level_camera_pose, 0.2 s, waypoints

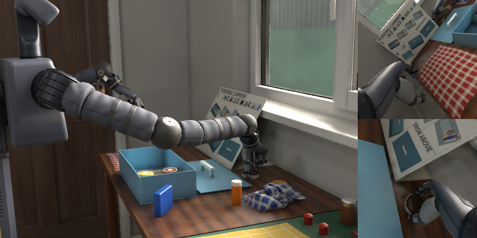R 245 493 1511, 0 100 0, 45 0 89, 54, tips 15 10 124, 24 79 126, 6 79 125, -10 40 62, -21 40 56. L -222 340 1876, 0 100 0, -100 0 5, 53, tips 15 -13 124, 24 -80 125, 6 -81 126, -10 -40 66, -21 -39 60. Base. Camera 508, -1 19 98, 100 3 0
R561623628500600500545500589054t500500500i500500500m500500500r500500500l500500500 L445585719500600500400500505053t500500500i500500500m500500500r500500500l500500500 B500500500

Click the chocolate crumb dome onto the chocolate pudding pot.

R561623628500600500545500589039t501512499i499493500m500494499r500500498l500500499
